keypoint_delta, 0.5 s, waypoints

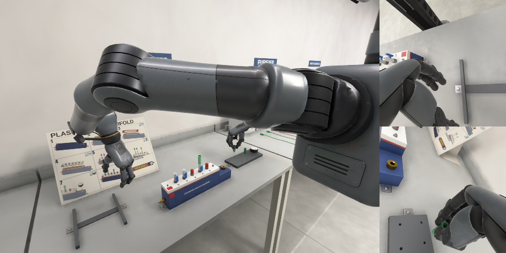R 246 400 877, -2 100 4, -100 -3 7, 3, tips 17 39 123, 24 57 124, 6 59 124, -13 40 60. L -283 358 545, -38 90 22, -85 -44 31, 72, tips 17 -2 124, 28 -91 125, 6 -91 125, -13 -41 67. Base. Camera 491, -1 30 95, 100 2 0

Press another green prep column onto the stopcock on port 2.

R462431397426485551437474548t502516494i499492497m500491496r500501497 L500500500496498501504502498t500500500i500500500m500500500r500500500 B500500500
